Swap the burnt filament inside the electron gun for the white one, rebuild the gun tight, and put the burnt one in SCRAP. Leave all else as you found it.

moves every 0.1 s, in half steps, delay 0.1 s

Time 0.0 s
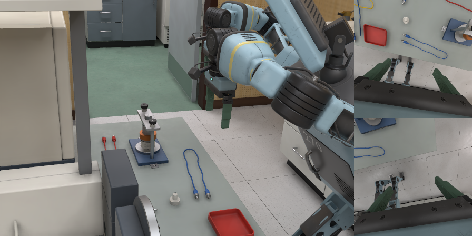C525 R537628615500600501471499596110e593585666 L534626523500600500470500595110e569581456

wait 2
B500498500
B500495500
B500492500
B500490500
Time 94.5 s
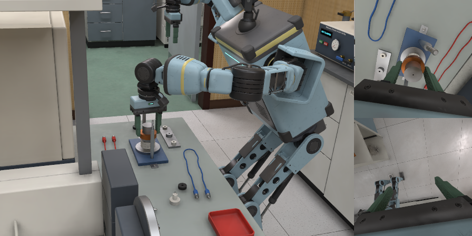C525 R497628752500600501470499595110e552585805 L483663568500600500413500450057e556605543

L502500501500386500500
L502500501500386500500e501486503
L503500502500386500500
L503500502500384500500
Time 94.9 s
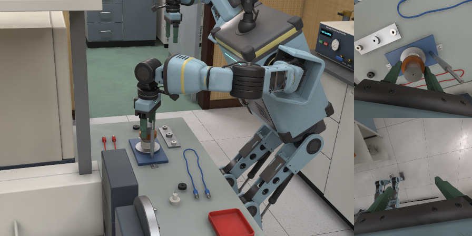C525 R497628752500600501470499595110e552586805 L483663568500600500480500402057e556603544

L503500502500386500500
L502500504502388501500
L502500504502388501500e501488503
L502500504502386501500
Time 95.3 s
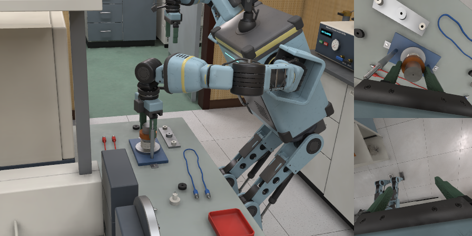C525 R497628752500600501470499595110e552586805 L483663568500600499561499421057e556601544

L502500504502386501500
L501500505503386502500
L501500505503386502500e503486502
L501500505501386503500
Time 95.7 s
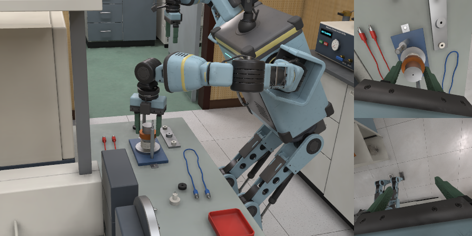C525 R497628752500600501470499595110e552586805 L483663568501600499600499493057e556599545

L500500504501388503500
L500500504501394503510
L500500504501432503509
L500500504499482502500
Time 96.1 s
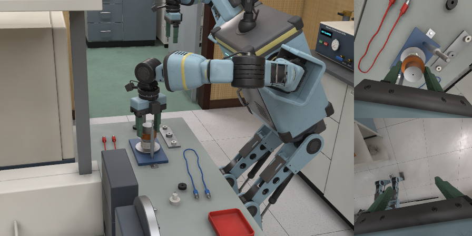C525 R497628752500600501470499595110e552586805 L483663568501600500572499569059e556597546

L500500500499542502500
L498500499500590500500
L499502497500612500500e499508497
L501502498500616500500
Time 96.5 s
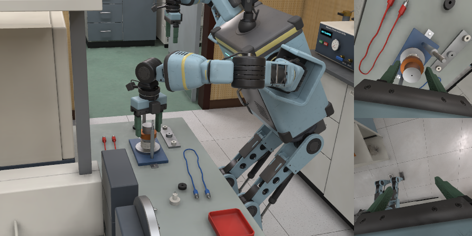C525 R497628752500600501470499595110e552586805 L483663569500600500586500551066e556598545

L500500500500614500500
L500500500498614499500
L500500500497614501500
L500500500500614500500e501504498
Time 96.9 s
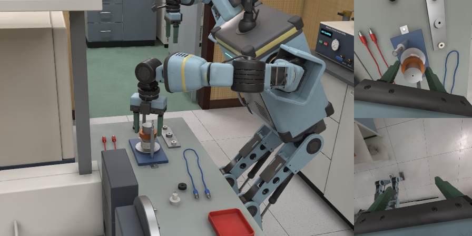C525 R497628752500600501470499595110e552586805 L483663568500600500595500469066e556600544

L500500500500614500500
L500500500500614500500
L500500500498614499500
L500500500498614499500
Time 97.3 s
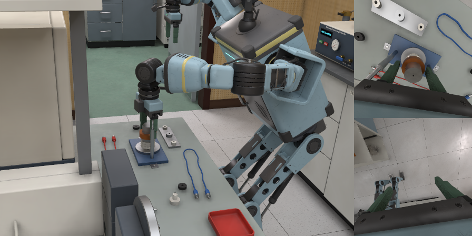C525 R497628752500600501470499595110e552585805 L483663569500600500539500408066e556602544

L500500500500614500500e501506498
L500500500500614500500
L500500500500614500500
L500500500498614499500e500502500
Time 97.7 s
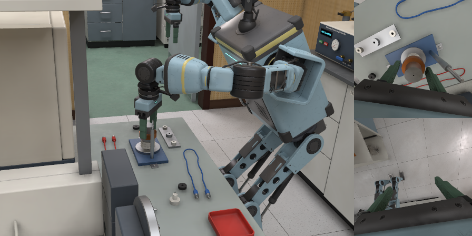C525 R497628752500600501470499595110e552586805 L483663569500600500456500410066e556604543

L500500500498612499500
L500500500500614500500
L500500500500614500500
L501500498498616499500
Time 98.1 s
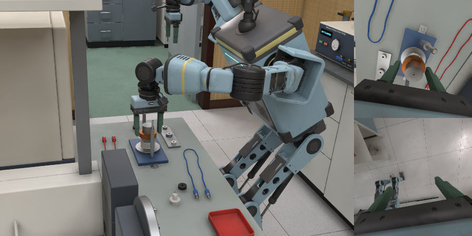C525 R497628752500600500470499595110e552586805 L483663569500600500404500474066e556605543

L500500500498614499500e500502500
L500500500500614500500
L500500500500614500500
L500500500498606499483
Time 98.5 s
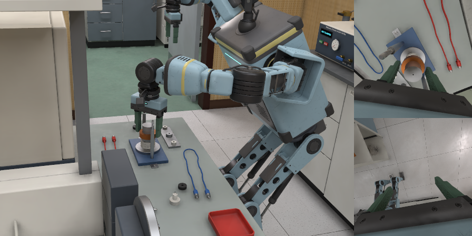C525 R497628752500600501470499595110e552586805 L483663569499600500417500556066e556606543

L500500500498568499500
hold
hold
hold
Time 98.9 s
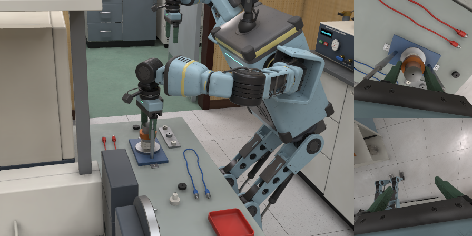C525 R497628752500600501470499595110e552586805 L483663568499600499455500589056e556608543

hold
L499500502501500498490
hold
hold
L499498502499452502500e502490501
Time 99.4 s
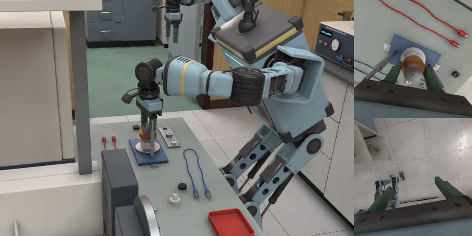C525 R497628752500600501470499595110e552586805 L483663568500600500455500589056e556608543

L499498502501404503500
L499496502502386501500
L500496500502384501500e502490501
L500496500502384501500
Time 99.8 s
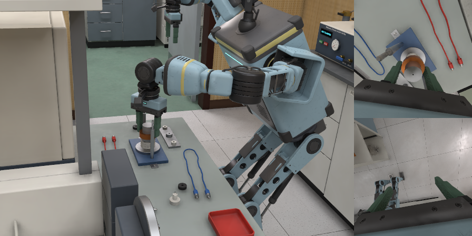C525 R497628752500600501470499595110e552586805 L483663568500600499409501542056e556607543

L500496500501384503500
L500496500501386503500
L502496501501384503500e502488501
L502496501501386503500
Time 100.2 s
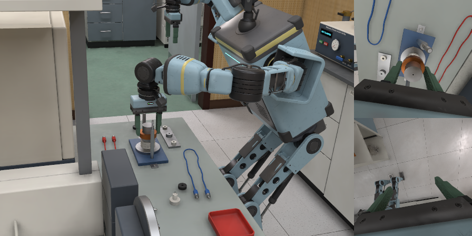C525 R497628752500600501470499595110e552586805 L483663568500600500409500458056e556605543

L502496501499386502500
L502496501500384500500
L502496501502384501500e502490501
L501496503502386501500
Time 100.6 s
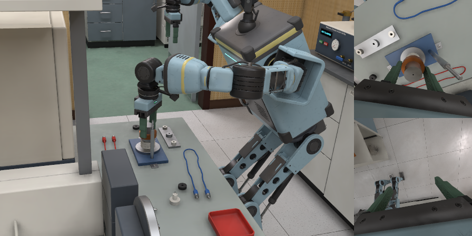C525 R497628752500600501470499595110e552586805 L483663568500600500473500404056e556604543

L501496503500386500500
L501496503500384500500e497486505
L501496503502384501500
L501496503502384501500
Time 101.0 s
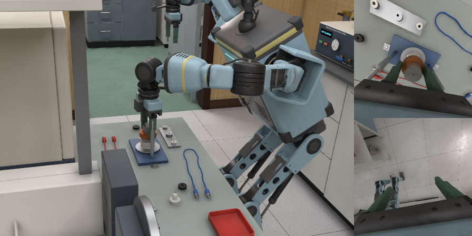C525 R497628752500600501470499595110e552586805 L483663568500600499555500416055e556601544

L501496503502386501500
L501496503502386501500e502484504
L501496503501386503500
L501498503502384501500
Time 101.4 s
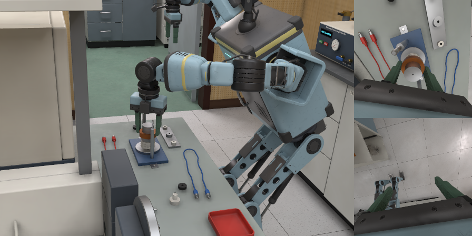C525 R497628752500600501470499595110e552586805 L483662568500600500599500486055e556599545

L501500503502392501500
L501500503500434500500
L501500503501476498500
hold
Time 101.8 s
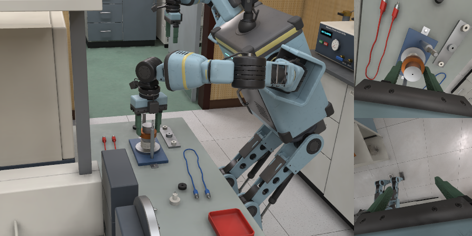C525 R497628752500600501470499595110e552586805 L483662568499600499588501547055e556597545

hold
L501502503
L501504503500502500510
L501504503500502500507
L500502500
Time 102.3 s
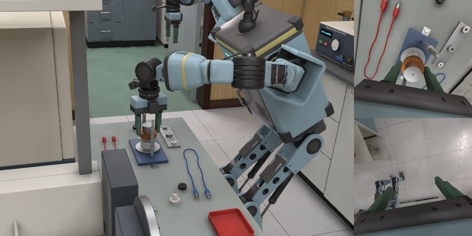C525 R497628752500600501470499595110e552586805 L483662569500600500588500548064e556597545

hold
L501498498
L501488498
L502478501
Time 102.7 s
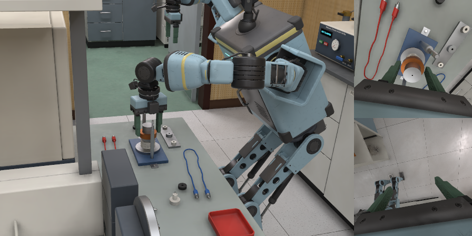C525 R497628752500600501470499595110e552586805 L483663569500600500588500547062e556598545

L502482501
hold
hold
L498500499500500500466
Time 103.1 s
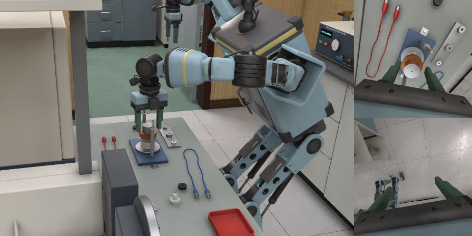C525 R497628752500600501470499595110e552586805 L483659569500600500588500547062e556596545

hold
hold
hold
hold
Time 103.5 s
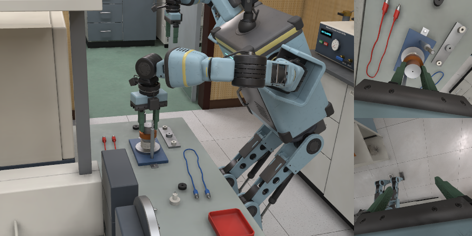C525 R497628752500600501470499595110e552586805 L483659568500600500588500547037e556596545

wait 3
L502486501
L502472501
L502462501
L502460501500502500500
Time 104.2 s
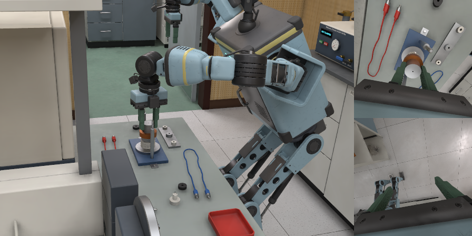C525 R497628752500600501470499595110e552586805 L483657568500600500588500547037e557595545

L500460500500510500500e503478506
L500460500500524500500
L502452497500552500500
L503442490500580500500
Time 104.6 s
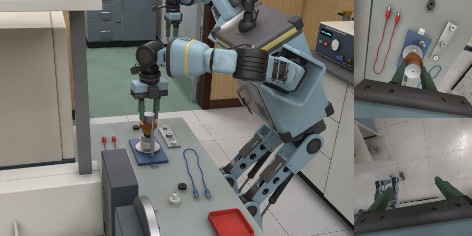C525 R497628752500600501470499595110e552586805 L483649568500600500592500539037e557591546

L507438481500594500500
L511440474498600499500
L513446461498604499500
L516454454500602500500
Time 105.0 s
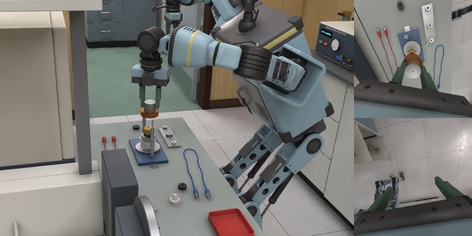C525 R497628752500600501470499595110e552586805 L485636565500600500597500474037e559590546

L517466447500600500500
L519476444500600500500
L521490440500600500500
L522502439500600500500
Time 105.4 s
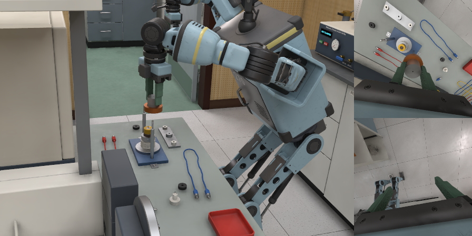C525 R497628752500600501470499595110e552586805 L488628554500600500553500415037e562591543

L519514439498600499500
L517526443498600499500e522520483
L516534449500602500500e522520483
L516542454500604500500e522524483
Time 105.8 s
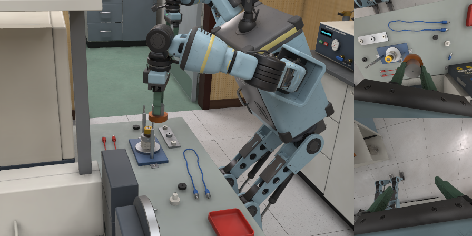C525 R497628752500600501470499595110e552586805 L492631541500600500481500402037e567595539

L514550457499606502500e520530482
L511556465500606500500e518528485
L509560468500608500500
L508566475498612499500
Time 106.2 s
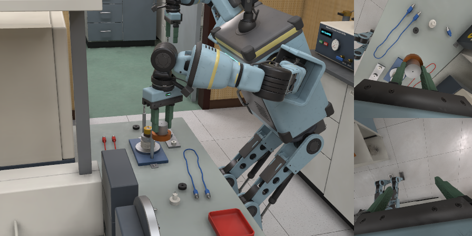C525 R497628752500600501470499595110e552586805 L495642531500600500417500444037e571601535

L507568481498612499500
L505568484500610500500
L503568488500610500500
L501564494500602500500
